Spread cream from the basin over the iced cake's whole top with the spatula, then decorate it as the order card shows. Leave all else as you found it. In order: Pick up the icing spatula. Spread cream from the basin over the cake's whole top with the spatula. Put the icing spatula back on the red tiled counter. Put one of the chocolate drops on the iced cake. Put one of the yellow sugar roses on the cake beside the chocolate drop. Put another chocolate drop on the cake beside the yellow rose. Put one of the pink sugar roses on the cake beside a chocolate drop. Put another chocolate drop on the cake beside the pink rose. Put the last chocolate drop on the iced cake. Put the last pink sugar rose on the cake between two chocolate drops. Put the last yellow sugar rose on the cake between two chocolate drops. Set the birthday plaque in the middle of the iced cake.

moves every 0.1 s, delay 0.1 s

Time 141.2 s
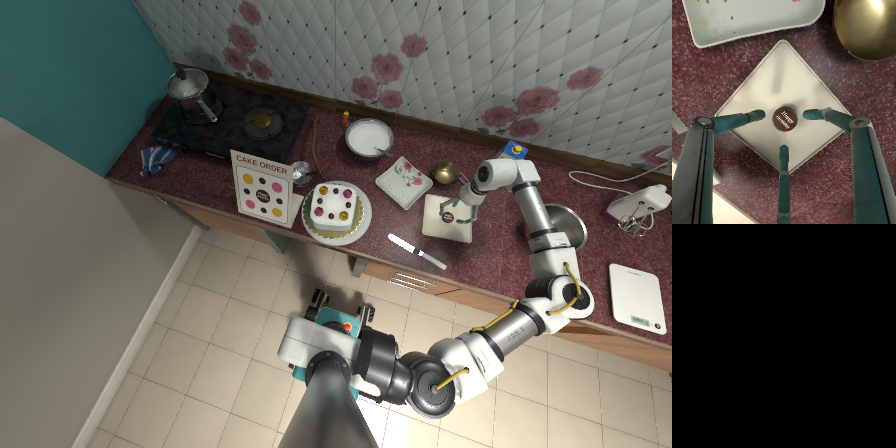C569 R617726350500600500600500506066t500461700i534520699m466520700e632653262

hold
hold
hold
hold
R499498499
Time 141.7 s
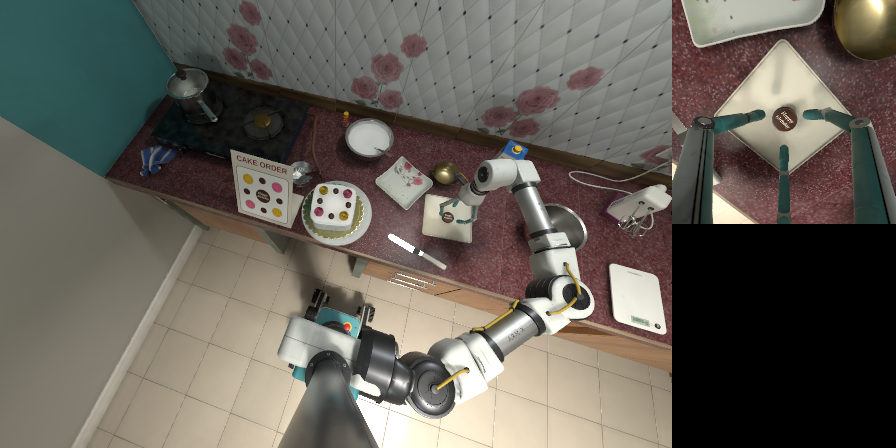C569 R617726350500600500600500506066t500461700i534520699m466520700e632653262

hold
hold
R500509499500501500500t500505500i496497500m504497500
R500520500
R500524499t500505500m504497500
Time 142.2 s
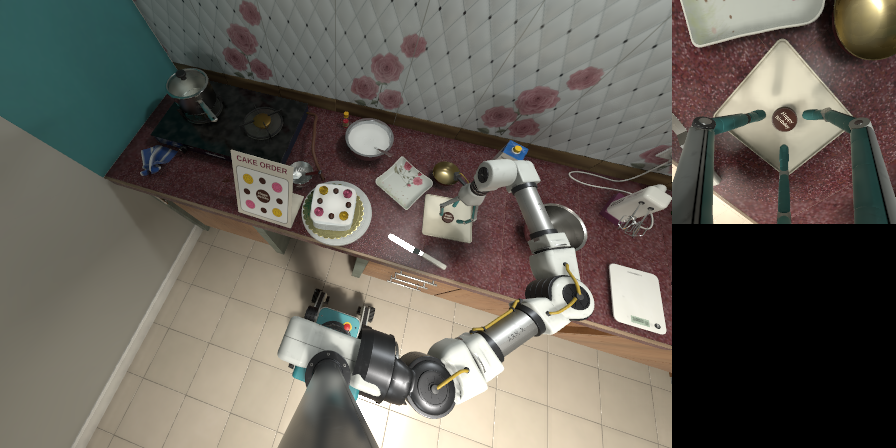C569 R617729350500600500600500505059t500465700i531518699m469518700e633654262

R500520500t500505500i496498500m505497500
R499512499t500505500i496498500
Rt500505500i496498500m505498500
Rt500505500i496498500m505498500
Rt500505500i496498500m505497500
